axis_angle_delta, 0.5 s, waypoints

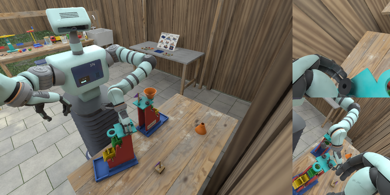R 437 -281 561, -9 -3 -100, 9 100 -3, 34, tips 13 16 104, 20 63 105, 6 62 105. L 468 -50 305, -1 -2 -100, -98 18 0, 35, tips 13 -16 105, 20 -63 105, 5 -63 105. Base. Camera 886 -314 867, -57 58 -59, 73 69 -3

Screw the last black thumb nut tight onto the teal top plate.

right position: 0.0 -0.1 0.0; rotation: 0.28 0.90 -0.32 0.1; gripper: 3.4; thumb: 0.0 0.0 0.0; index: 0.0 0.0 0.0; middle: 0.0 0.0 0.0
left position: 0.0 0.0 0.1; rotation: 0.02 0.01 1.00 34.2; gripper: 2.0; thumb: 0.0 -0.7 0.0; index: 0.0 0.9 0.0; middle: 0.0 0.6 0.0
base: 0.1 0.1 0.0
